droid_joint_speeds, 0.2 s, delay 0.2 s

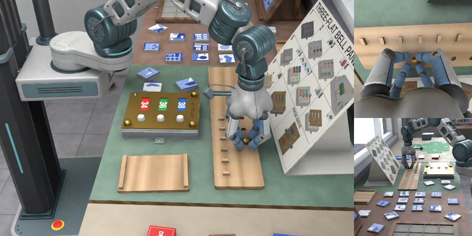R joints 31 11 41 76 0 64 -82, 551 -400 29, 0 0 -100, 77 64 0, 26, tips 0 -22 157, 22 0 157, 0 23 158, -22 0 157. Torso joints 501. Base. Camera 381 -1247 725, 0 81 -59, 100 -2 -3

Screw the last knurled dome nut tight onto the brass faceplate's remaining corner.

[0.31, -0.11, 0.53, -0.94, 0.01, 0.41, -0.24, 0.84, 0.000, 0.000, 0.000, 0.000, 0.000, 0.000, 0.000, 0.000, 0.000, 0.000, 0.000, 0.000, 0.000, 0.000, 0.000, 0.00]
